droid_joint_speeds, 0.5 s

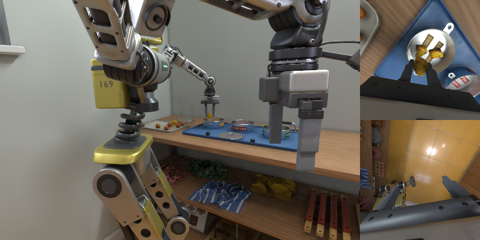R joints -16 117 8 107 112 -74 19, 376 -413 212, 0 0 -100, 0 -100 0, 110. L joints 6 110 -42 97 -69 55 82, 286 556 86, -1 -1 -100, 100 1 -1, 32. Torso joints 414. Base. Camera 239 -756 332, -10 97 -20, 99 10 -4

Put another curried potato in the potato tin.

[0.00, 0.00, 0.00, 0.00, 0.00, 0.00, 0.00, 0.00, -0.12, -0.13, 0.30, -0.04, -0.17, 0.15, 0.22, 0.72, 0.000, 0.000, 0.000, 0.000]
